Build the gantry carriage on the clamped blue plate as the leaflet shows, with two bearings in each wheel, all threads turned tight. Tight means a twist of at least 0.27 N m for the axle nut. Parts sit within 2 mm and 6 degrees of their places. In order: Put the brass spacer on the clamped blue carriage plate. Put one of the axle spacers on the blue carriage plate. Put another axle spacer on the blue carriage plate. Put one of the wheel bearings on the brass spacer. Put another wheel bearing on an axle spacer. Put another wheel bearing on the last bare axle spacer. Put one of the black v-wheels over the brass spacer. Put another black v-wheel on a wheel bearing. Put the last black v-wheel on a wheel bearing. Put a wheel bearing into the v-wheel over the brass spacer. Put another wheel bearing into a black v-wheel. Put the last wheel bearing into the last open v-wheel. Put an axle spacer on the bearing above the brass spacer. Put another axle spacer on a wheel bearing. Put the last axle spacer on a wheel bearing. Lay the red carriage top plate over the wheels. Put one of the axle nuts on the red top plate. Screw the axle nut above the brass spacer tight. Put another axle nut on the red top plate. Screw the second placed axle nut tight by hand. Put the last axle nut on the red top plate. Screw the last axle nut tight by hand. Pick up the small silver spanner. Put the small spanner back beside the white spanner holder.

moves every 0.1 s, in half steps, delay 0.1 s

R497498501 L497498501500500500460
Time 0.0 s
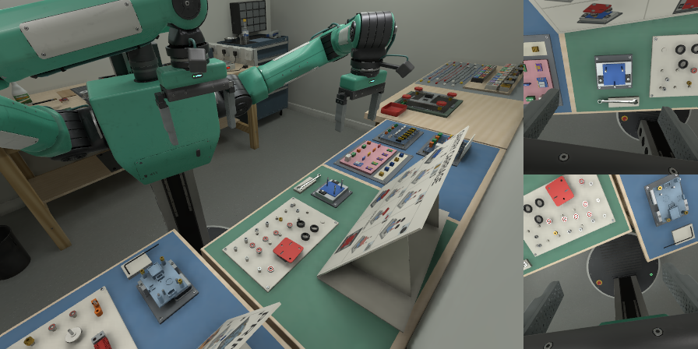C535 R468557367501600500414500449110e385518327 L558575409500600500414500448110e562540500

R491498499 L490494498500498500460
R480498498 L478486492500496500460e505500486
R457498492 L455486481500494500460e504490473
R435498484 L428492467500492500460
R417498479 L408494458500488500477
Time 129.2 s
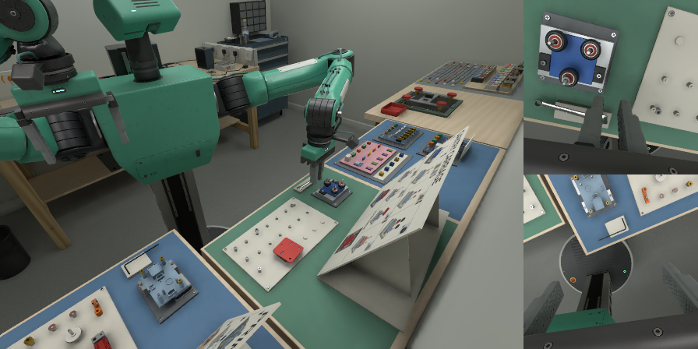C535 R417557354500600499414500449110e335530322 L530621407501600500428500431016e568554487

L407500438499536502500e499452375
L407500438499538502500e491462372
L407498438497540501500e483470374
L408504439497538501500e474476375
L411510439499536502500
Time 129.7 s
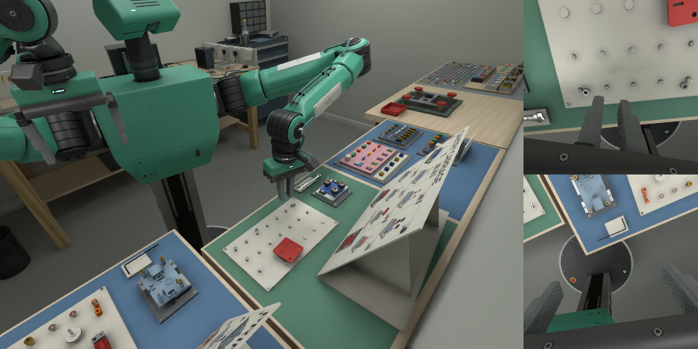C535 R417557354500600499414500449110e335530322 L508621391501600500410500457016e566545460

L419522444499532502500
L435536457499530502500
L459538474499524502500
L484530489497516501500
L496520499498508499500
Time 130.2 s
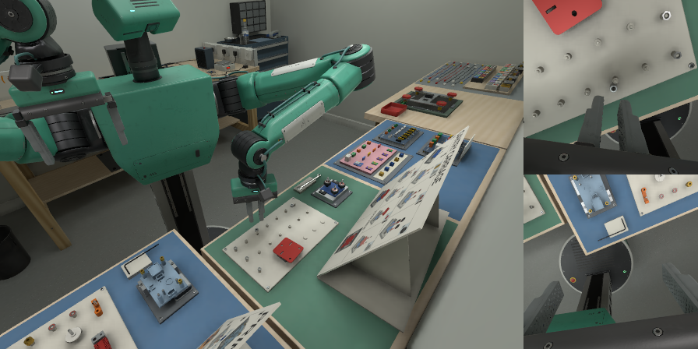C535 R417557354500600500414500449110e335530322 L489628378500600500401500485016e559546432

L499508502500504500500
L499500502
hold
hold
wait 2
L501498503
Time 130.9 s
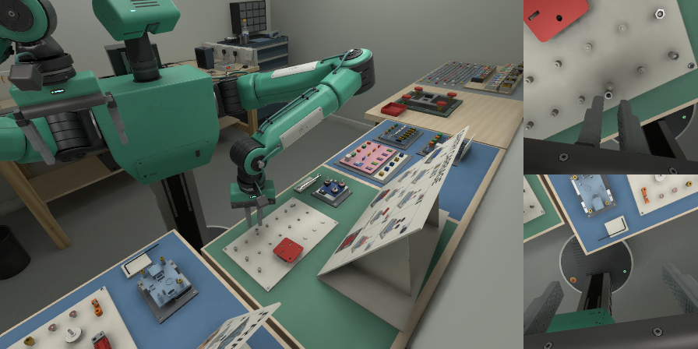C535 R417557354501600500414500449110e335530322 L489631378500600500401500489016e559547431

hold
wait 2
L502512504e499502497
L504522505
L502524504
L501520503
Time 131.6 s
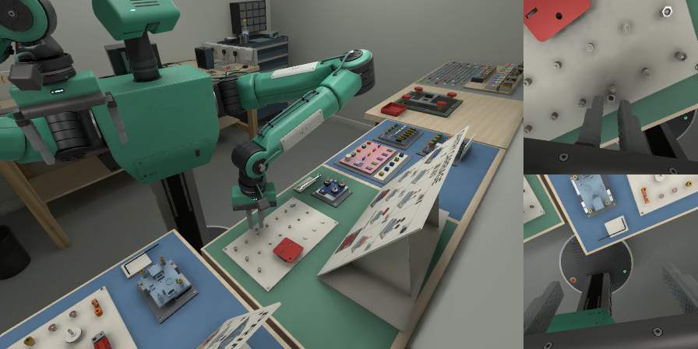C535 R417557354501600500414500449110e335530322 L489634378500600500401500489016e559548431

L499510502
hold
hold
hold
L502498501500500500483
hold
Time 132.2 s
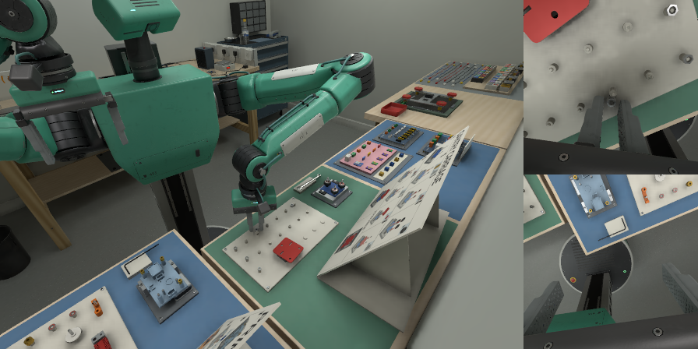C535 R417557354501600500414500449110e335530322 L489636378500600500401500489011e559550430

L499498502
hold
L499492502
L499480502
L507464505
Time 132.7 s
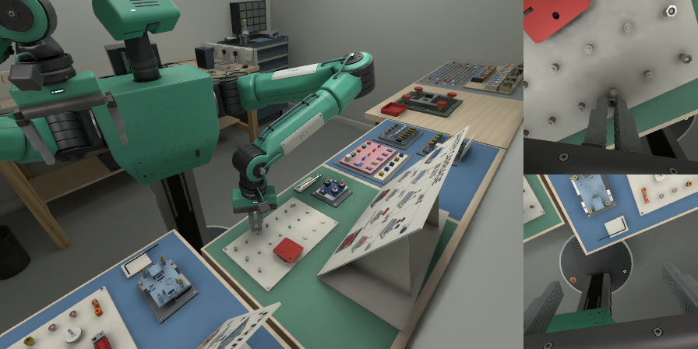C535 R417557354500600500414500449110e335530322 L489635378500600500401500489008e559549430

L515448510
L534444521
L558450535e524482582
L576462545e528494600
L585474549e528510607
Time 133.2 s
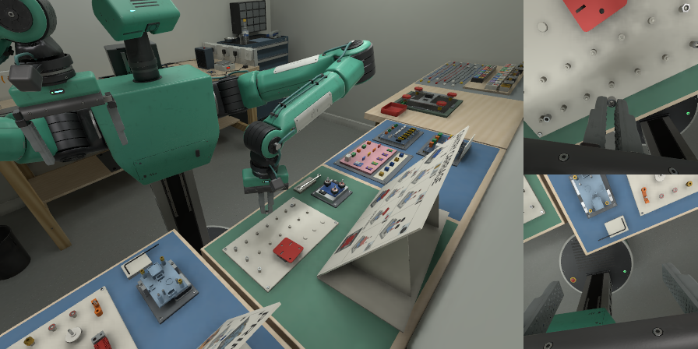C535 R417557354501600500414500449110e335530322 L499623383500600499401500489009e563544443

L588486551e524520609
L590494550499500497500e518526607
L588496551e510528602
L588498551
L588498551
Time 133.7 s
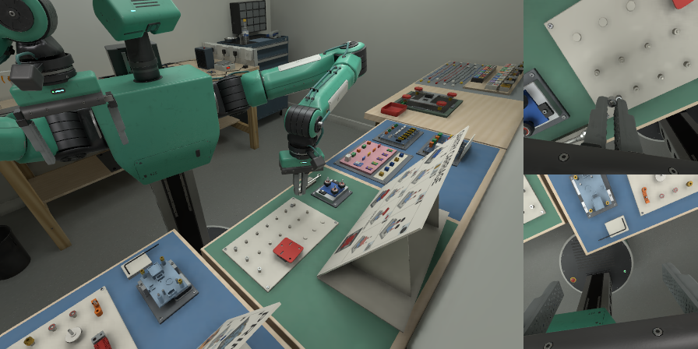C535 R417557354501600500414500449110e335530322 L523620397500600499401500490008e568550474

L588498551501498498500
L587498550
L587498550
L580500546
L568502539
